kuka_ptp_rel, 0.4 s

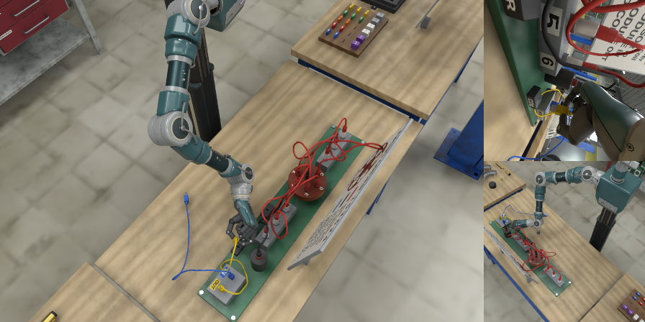R joints 38 63 -97 82 -12 -77 67, 404 -561 890, -14 -91 -40, 99 -15 -1, 5, tips 17 32 107, 19 60 109, 7 45 63, -10 43 56, -22 42 51. Torso joints 886. Base. Camera 720 -949 2181, -29 44 -85, 87 49 -5

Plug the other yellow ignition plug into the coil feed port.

PTP_REL {A1 -2.62, A2 -1.23, A3 0.70, A4 -3.08, A5 -3.93, A6 2.46, A7 9.02}
GRIP(0.0)
